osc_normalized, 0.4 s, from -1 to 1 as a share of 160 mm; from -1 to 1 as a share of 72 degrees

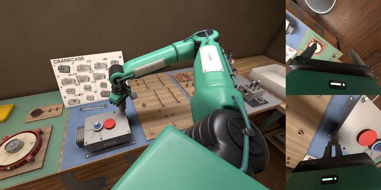R 479 -323 98, 0 0 -100, -19 98 0, 12. L 465 316 428, 0 0 -100, 0 100 0, 110. Base. Head -49 42. Camera 110 -62 596, 49 -56 -68, -75 -66 0

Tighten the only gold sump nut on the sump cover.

[-0.002, -0.002, 0.000, 0.000, 0.000, -0.555, 1.00, 0.000, 0.000, 0.000, 0.000, 0.000, 0.000, -1.00, 0.000, 0.000, 0.000, 0.000, 0.000]
